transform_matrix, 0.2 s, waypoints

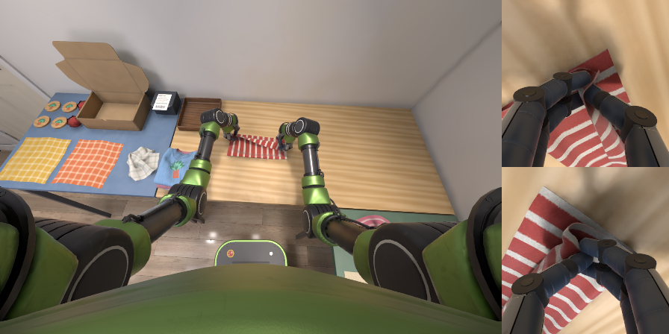R 614 -155 31, 0 7 -100, -81 -58 -4, 0, tips 0 -1 142, 12 3 146, -12 -1 144. L 678 89 29, 7 -7 -100, 76 -64 10, 0, tips 0 2 145, 12 -3 146, -12 -3 147. Base. Head 0 63. Camera 98 0 829, 45 0 -89, 0 -100 0
right matrix: 0.585 -0.811 0.002 0.614 -0.809 -0.584 0.071 -0.155 -0.057 -0.044 -0.997 0.031; gripper: 0.000; thumb: 0.000 -0.001 0.142; index: 0.012 0.003 0.146; middle: -0.012 -0.001 0.144
left matrix: 0.649 0.758 0.068 0.678 0.761 -0.645 -0.073 0.089 -0.011 0.099 -0.995 0.029; gripper: 0.000; thumb: 0.000 0.002 0.145; index: 0.012 -0.003 0.146; middle: -0.012 -0.003 0.147
base: 0.000 0.000 0.000
head: 0.001 1.099

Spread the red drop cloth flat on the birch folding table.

right matrix: 0.585 -0.811 -0.008 0.615 -0.809 -0.584 0.063 -0.154 -0.055 -0.031 -0.998 0.031; thumb: 0.000 0.011 0.134; index: 0.012 -0.009 0.138; middle: -0.012 -0.009 0.138
left matrix: 0.642 0.764 0.068 0.678 0.766 -0.639 -0.063 0.089 -0.005 0.093 -0.996 0.028; thumb: 0.000 -0.014 0.133; index: 0.012 0.009 0.138; middle: -0.012 0.011 0.138
